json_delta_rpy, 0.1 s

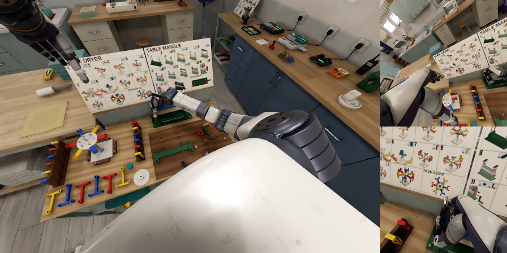R 688 -200 155, 19 49 -85, 93 -36 0, 53, tips 15 2 124, 15 94 125, 7 45 63, -10 42 56, -22 42 51. L 563 -5 568, 0 0 -100, -100 0 0, 96, tips 15 12 123, 21 -106 124, 4 -106 125, -13 -107 122, -28 -104 102. Base. Head -39 57. Camera 104 -44 782, 42 -34 -84, -63 -78 0

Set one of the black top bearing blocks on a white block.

{"right": {"grip": 0.64, "index": {"index_x": 0.1, "index_y": -2.5, "index_z": 0.1}, "middle": {"middle_x": 0.0, "middle_y": -1.0, "middle_z": 2.0}, "ring": {"ring_x": 0.0, "ring_y": -1.0, "ring_z": 1.0}, "little": {"little_x": 0.3, "little_y": -1.2, "little_z": 4.4}}}
